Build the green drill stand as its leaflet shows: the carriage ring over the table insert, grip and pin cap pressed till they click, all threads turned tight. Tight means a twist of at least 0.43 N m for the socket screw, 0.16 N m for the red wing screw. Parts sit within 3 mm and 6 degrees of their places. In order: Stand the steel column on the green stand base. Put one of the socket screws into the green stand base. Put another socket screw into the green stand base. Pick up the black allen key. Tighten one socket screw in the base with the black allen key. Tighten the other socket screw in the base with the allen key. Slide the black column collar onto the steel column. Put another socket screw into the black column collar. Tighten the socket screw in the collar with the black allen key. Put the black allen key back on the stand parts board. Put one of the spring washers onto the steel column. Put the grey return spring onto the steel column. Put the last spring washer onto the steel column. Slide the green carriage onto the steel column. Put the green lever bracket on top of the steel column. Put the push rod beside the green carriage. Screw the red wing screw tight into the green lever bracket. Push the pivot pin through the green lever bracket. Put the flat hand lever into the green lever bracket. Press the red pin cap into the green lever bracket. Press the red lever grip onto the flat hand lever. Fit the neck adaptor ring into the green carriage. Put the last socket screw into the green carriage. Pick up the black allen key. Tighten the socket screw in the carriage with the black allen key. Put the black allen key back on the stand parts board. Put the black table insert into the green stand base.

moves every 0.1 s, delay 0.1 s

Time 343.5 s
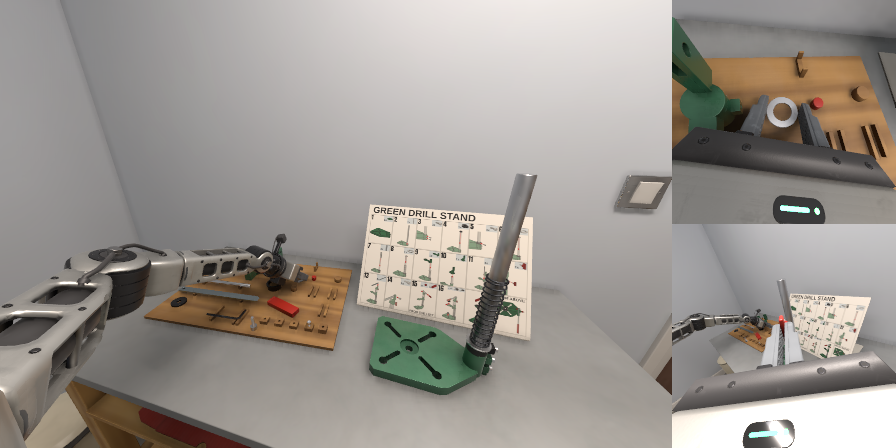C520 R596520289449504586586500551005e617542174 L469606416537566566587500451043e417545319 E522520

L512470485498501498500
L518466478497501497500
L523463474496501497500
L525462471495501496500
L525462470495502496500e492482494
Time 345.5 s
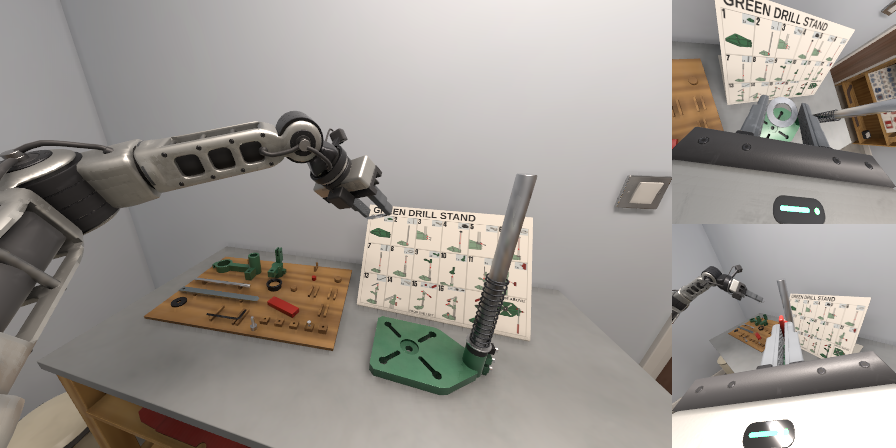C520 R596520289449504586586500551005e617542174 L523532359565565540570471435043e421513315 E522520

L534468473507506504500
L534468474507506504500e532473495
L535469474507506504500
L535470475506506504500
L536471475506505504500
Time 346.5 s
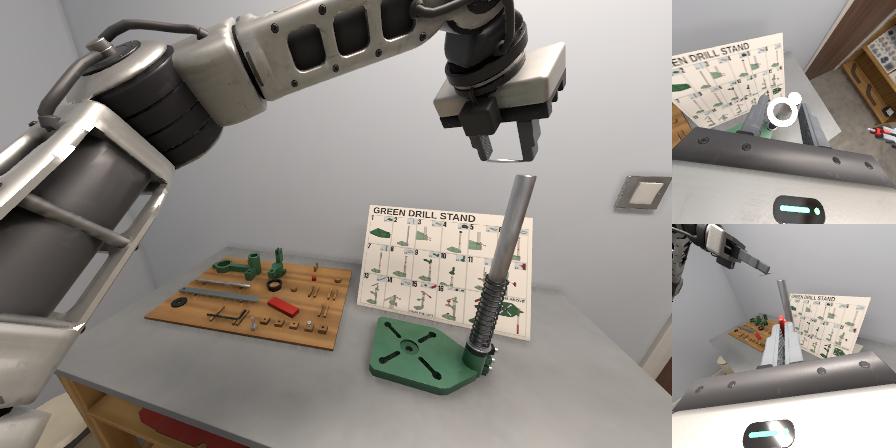C520 R596520290449504586586500551005e617542174 L566505335563566541557497418043e465493307 E522520

L513506502
L504502501
L500500500500500500500
L500500500
hold
hold
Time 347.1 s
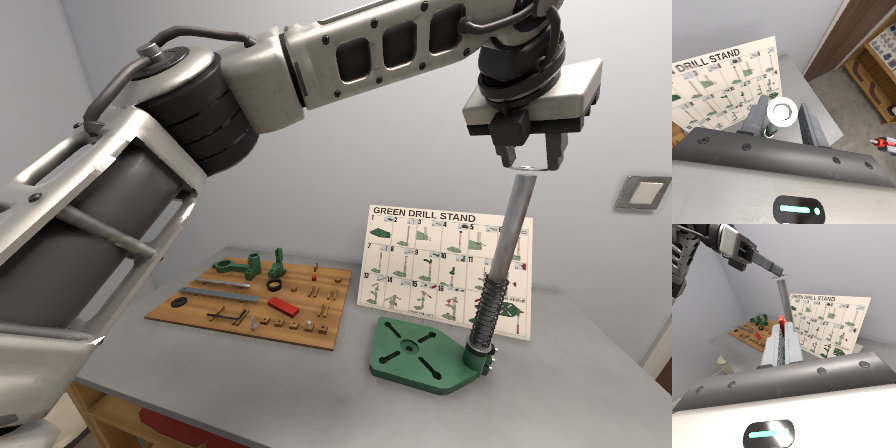C520 R596520289449504586586500551005e617542174 L571507336563566542556499417043e468494307 E522520

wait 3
L500502500502500500500
L500504501504500500500
L500505501
L500506500
L500506500
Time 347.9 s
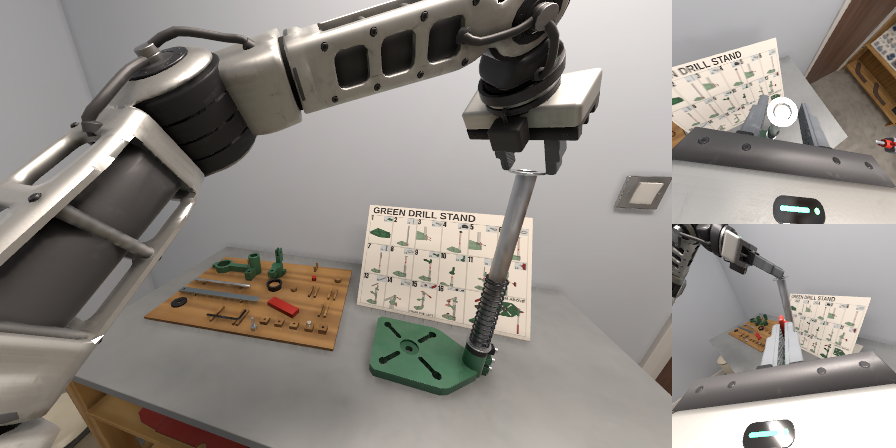C520 R596520289449504586586500551005e617542174 L571509336563564544556502417043e467494307 E522520

L500506500
hold
hold
L500500500
hold
L500503500
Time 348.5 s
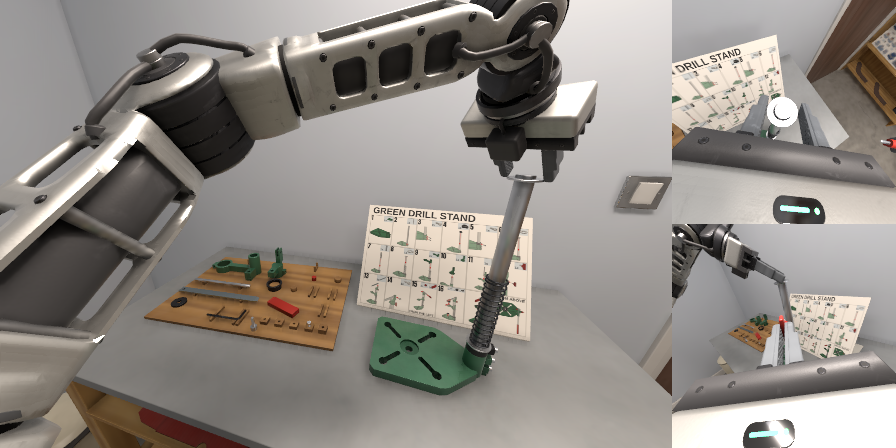C520 R596520289449504586586500551005e617542174 L571511336563564544556502417043e467495308 E522520

L500519500
L500537500e493507507
L500546501
L499546500
L499546500
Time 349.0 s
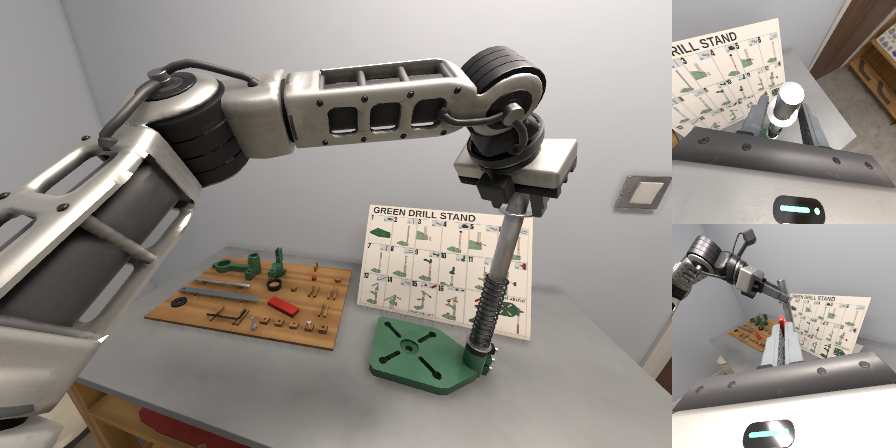C520 R596520289449504586586500551005e617542174 L571527336563564544556502417043e465498311 E522520

L500546500
L500545500
L500541499
L499529499e502508504
L499517500e501503501
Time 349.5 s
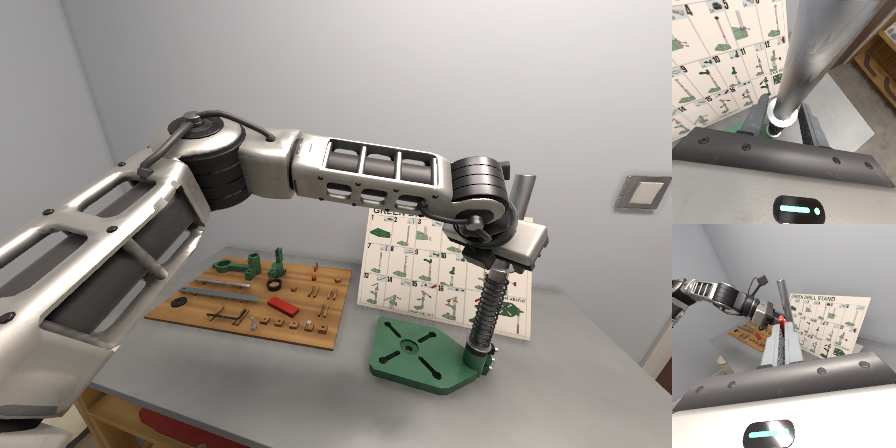C520 R596520289449504586586500551005e617542174 L571551336563564544556502417043e465506316 E522520

L500507500
hold
hold
hold
L500500500500500500511
hold
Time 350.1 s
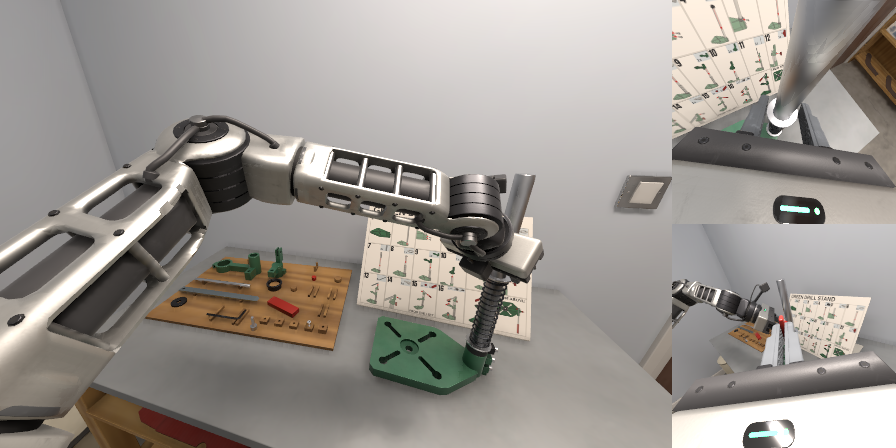C520 R596520289449504586586500551005e617542175 L571553336563564544556502417043e465506316 E522520

hold
hold
L496495497
L488487491
L478483489499499501500
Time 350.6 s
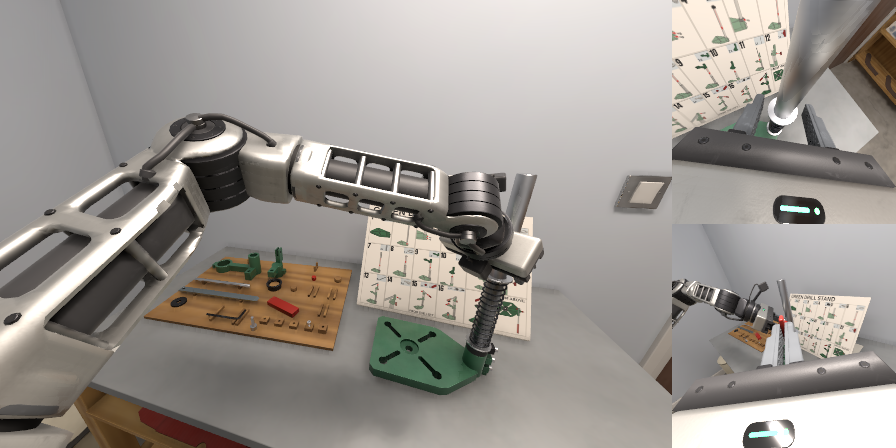C520 R596520289449504586586500551005e617542174 L570551335563564544556502417054e464506316 E522520

L470484493498498502500
L461489501497497504500
L453494510496497504500e460495499
L449499517497496504500
L449502522498495504500
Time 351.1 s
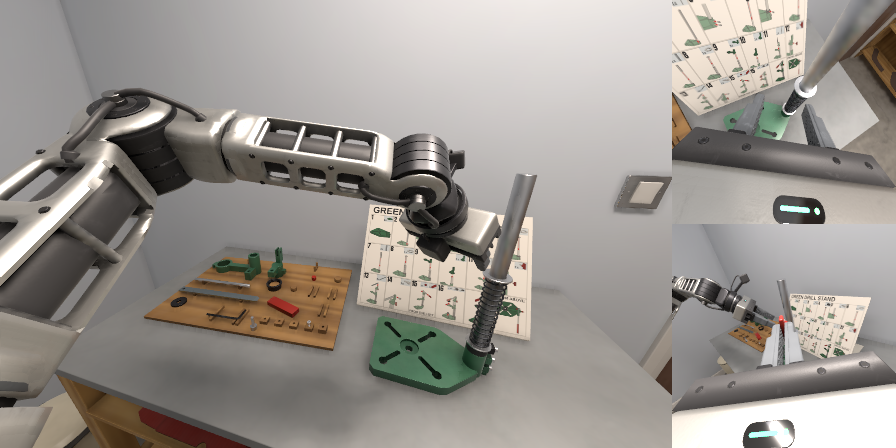C520 R596520289449504586586500551005e617542175 L550545335558569544559501419054e448501315 E522520

L450505525499495503500
L451509527499495502500
L452511528500494502500e462512496
L453512528500494502500e464512493
L454513528501494501500e465515492
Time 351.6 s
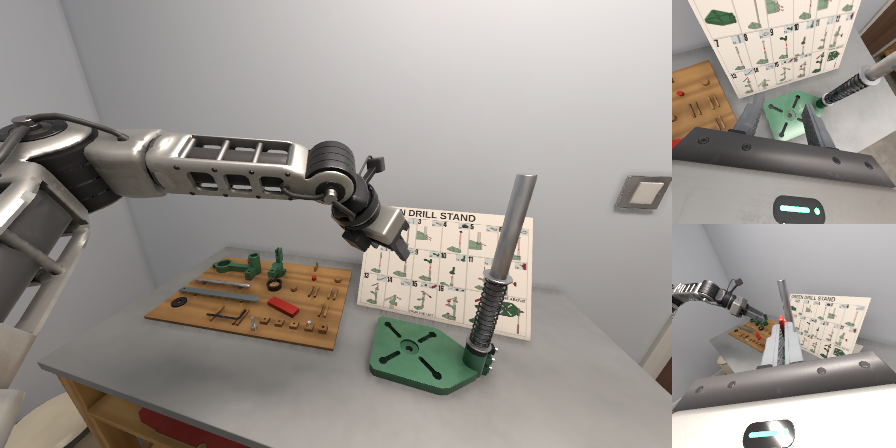C520 R596520289449504586586500551005e617542174 L521550351550572549568503426054e422508313 E522520

L454515528501494500500e466517491
L454515528501494500500
L454515528501494500500
L455516529502494500500
L455516529502493499500
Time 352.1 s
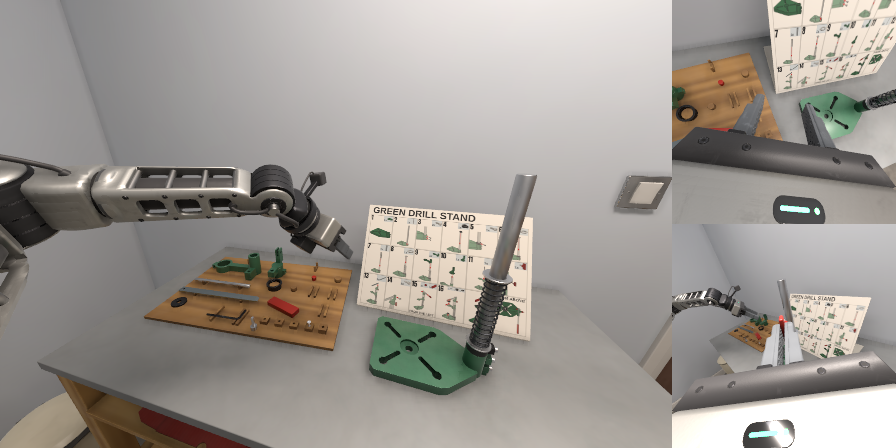C520 R596520289449504586586500551005e617542174 L498557365545571555574504433054e408516309 E522520

L455517529502493499500
L455518528502493499500e481514487
L456520528502493499500
L456520527503493499500
L456523526503493499500
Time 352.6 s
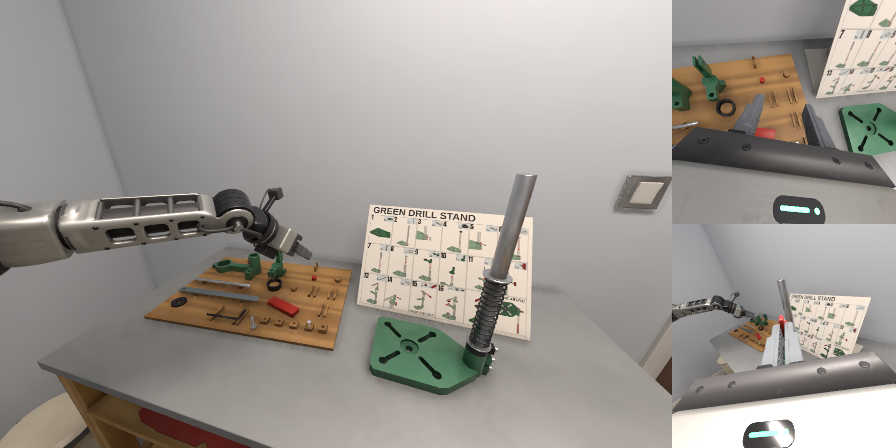C520 R596520289449504586586500551005e617542175 L472568382538567563583505445054e394528301 E522520

L456523525503493498500
L457523525503492498500
L457523526503492498500
L457524526503491498500
L457525526504490497500
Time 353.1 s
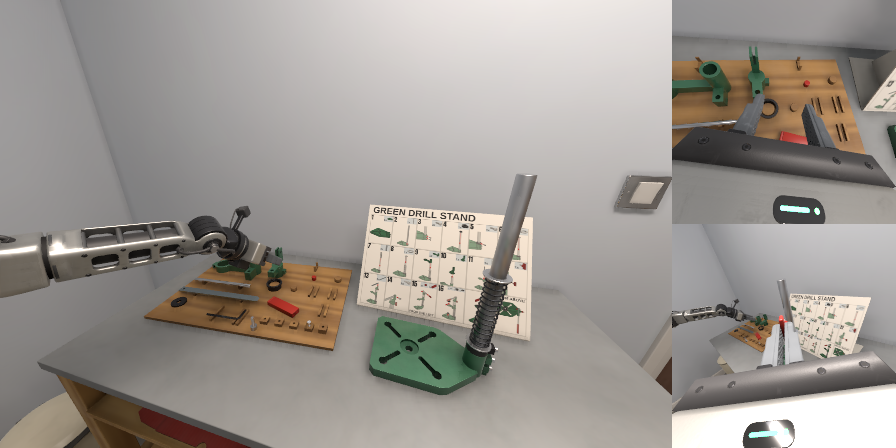C520 R596520289449504586586500551005e617542174 L451579394532563571590504456054e390534298 E522520

L457526526504490497500
L458526526504490497500
L464525525505490497500
L471523523505490497500
L482518517503492497500
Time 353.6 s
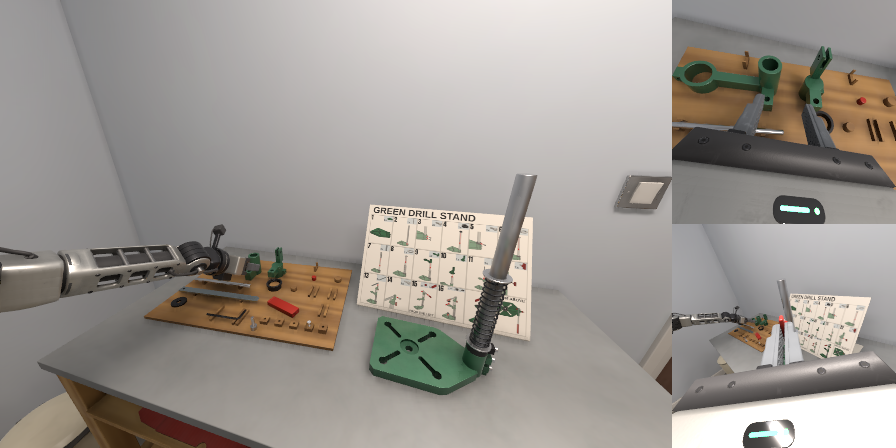C520 R596520289449504586586500551005e617542175 L429594408521555581596502473054e392538300 E522520

L491510509502495498500
L497503504
hold
hold
L500500500
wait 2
L501504504500499500482
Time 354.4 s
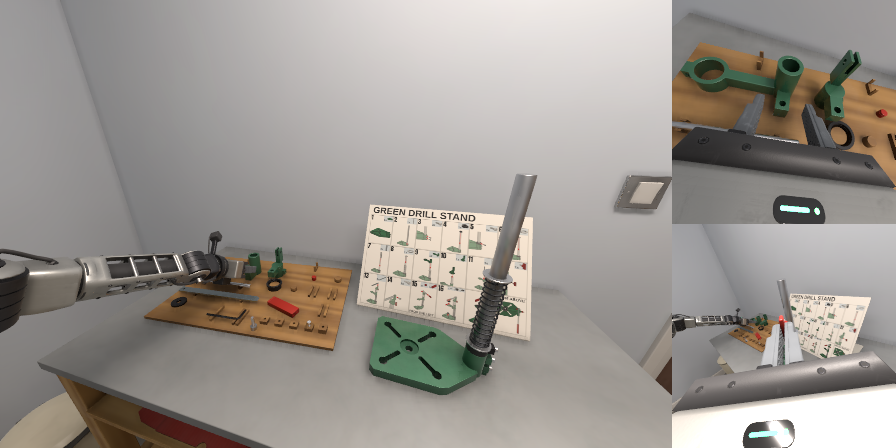C520 R596520289449504586586500551005e617542175 L425597412518553583598500479054e394541303 E522520

L501509507
L502512508
L501511508500499501500
L502511508
L502511508
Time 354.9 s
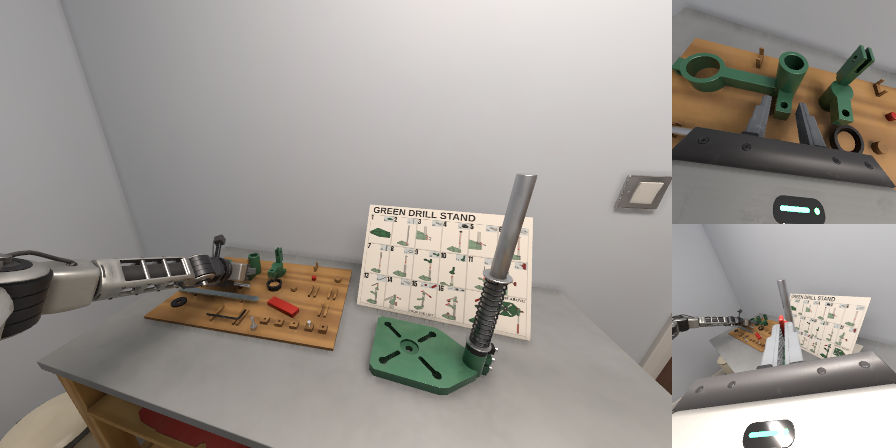C520 R596520289449504586586500551005e617542175 L426602415516553583598500481036e398543306 E522520

L502510509
L501509508
L501506505
hold
hold
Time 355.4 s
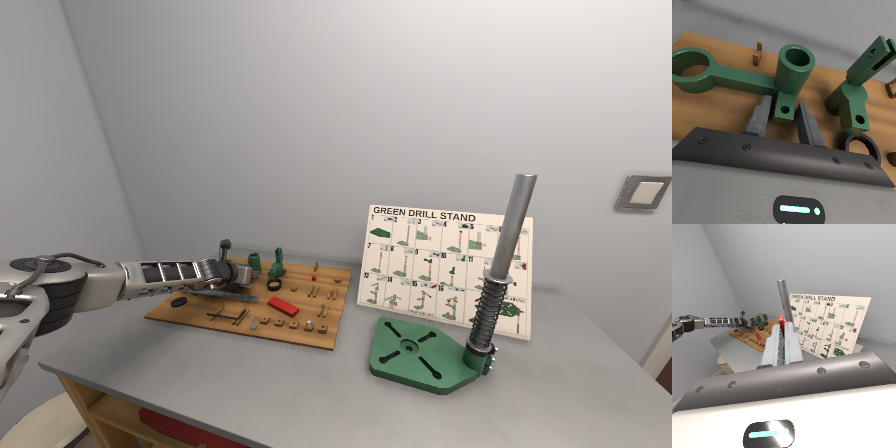C520 R596520289449504586586500551005e617542174 L427607419516553583598501481036e403546310 E522520

hold
L500500500500500500464
hold
hold
hold
L500495500
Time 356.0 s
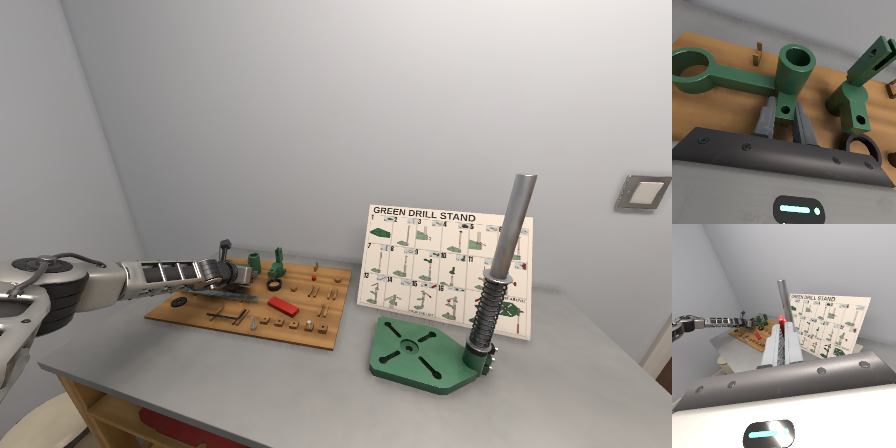C520 R596520289449504586586500551005e617542174 L427607419516553583598501481022e403546310 E522520

L500485500e499485501
L501475499500500500500e496481499
L504471497
L510472490
L519469482
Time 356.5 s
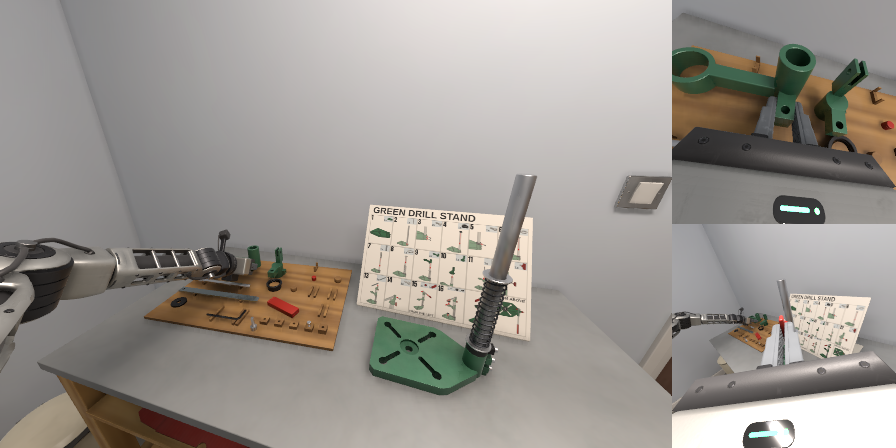C520 R596520289449504586586500551005e617542174 L428598417516554583598500481022e401540309 E522520

L526466476501500500500
L530465474501499499500
L532465473500498499500
L533466472500497498500
L533467472500497497500
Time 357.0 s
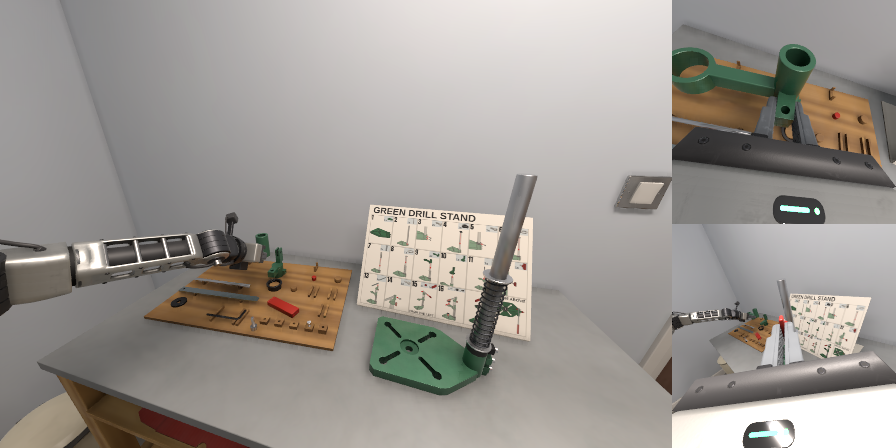C520 R596520289449504586586500551005e617542174 L445579402514554583599498485022e393537301 E522520

L533468473500496497500
L534468474500494497500
L536468474500493496500
L537469475499493495500e516484514
L538470475499493495500
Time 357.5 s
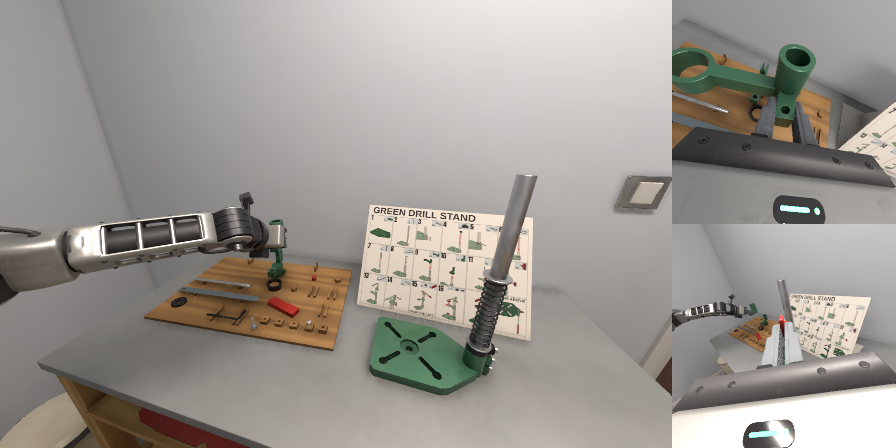C520 R596520289449504586586500551005e617542174 L463562388508555583599490496022e396532304 E522520

L538470476499492495500
L538471476499492495500
L539471476500493495500
L539471475500493495500e534477516
L539472475500494496500
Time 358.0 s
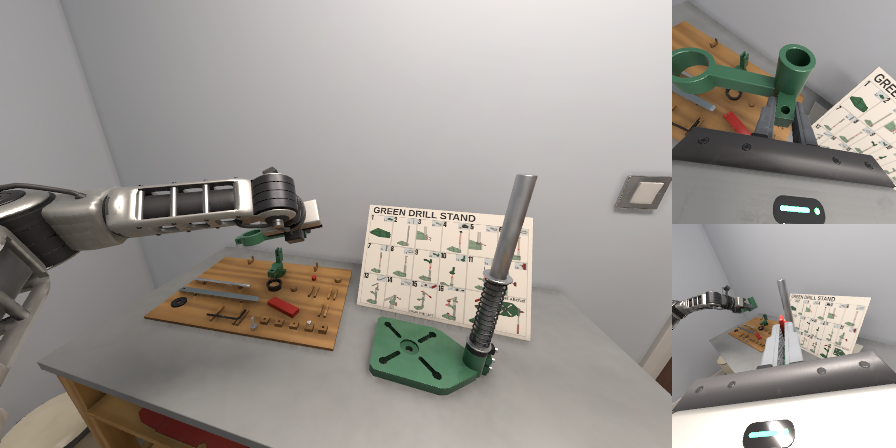C520 R596520289449504586586500551005e617542174 L481549376503556583598481510022e408525312 E522520

L539471476500496497500
L540472476500498498500e538473507
L540472476e539472503
L540473476e538475501
L540473476501503501500
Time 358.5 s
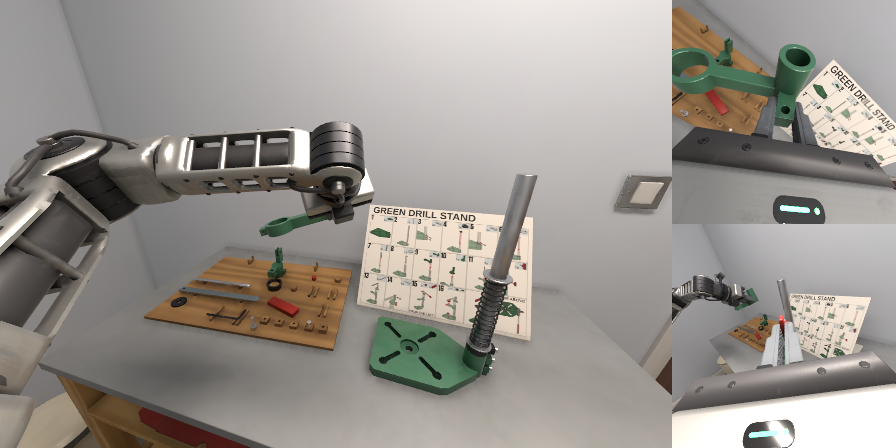C520 R596520290449504586586500551005e617542174 L502534363500557582596477516022e428511317 E522520

L541472477502505502500
L541473476502506503500
L541474476502508504500
L541474476502509505500
L542474477502509505500
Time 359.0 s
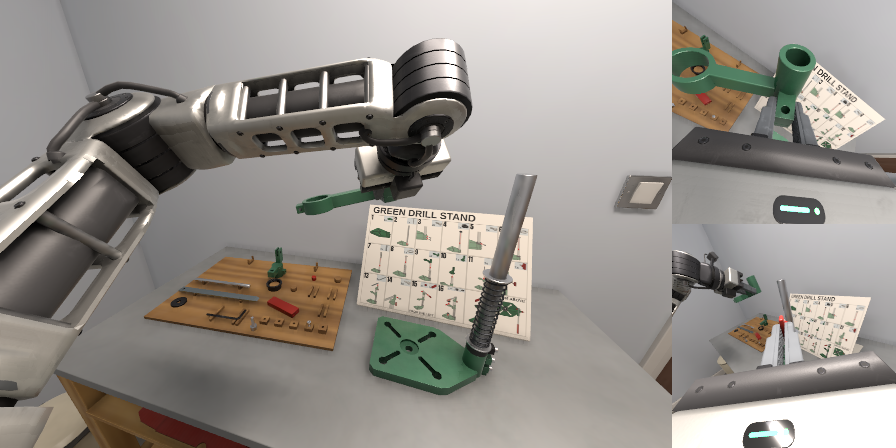C520 R596520290449504586586500551005e617542174 L524520350507556583598481505022e448501315 E522520

L544476478502510505500
L546478479503511505500
L546480479503511505500
L547481479503510505500
L548483479502510505500
